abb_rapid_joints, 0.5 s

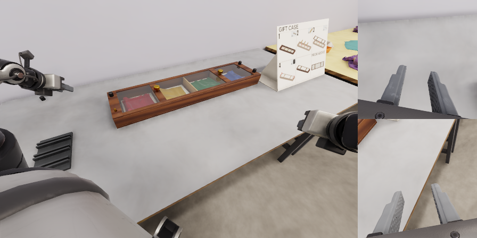R joints 117 40 -123 125 45 -66 -79, 499 -144 141, 75 0 -66, 0 -100 0, 42. L joints 70 115 -91 92 -93 27 16, 311 709 90, 59 37 -72, 54 -84 0, 34. Torso joints 323. Base. Head 30 45. Camera 110 41 418, 61 35 -71, 50 -87 0
T_ROB_R: MoveAbsJ [116.7,39.6,-123.4,125.5,45.1,-65.5,-78.9], vmax, fine, tool0;
T_ROB_R: g_MoveTo 42.4;
T_ROB_L: MoveAbsJ [69.8,114.9,-90.9,91.7,-93.3,27.2,15.9], vmax, fine, tool0;
T_ROB_L: g_MoveTo 34.2;
Set_torso [322.7];
Set_base [0.0,0.0,0.0];
Set_head [29.9,44.9];

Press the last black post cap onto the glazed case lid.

T_ROB_R: MoveAbsJ [116.7,39.6,-123.4,125.4,45.0,-65.6,-78.8], vmax, fine, tool0;
T_ROB_L: MoveAbsJ [69.3,110.4,-94.0,78.0,-102.1,28.1,33.6], vmax, fine, tool0;
T_ROB_L: g_MoveTo 36.6;
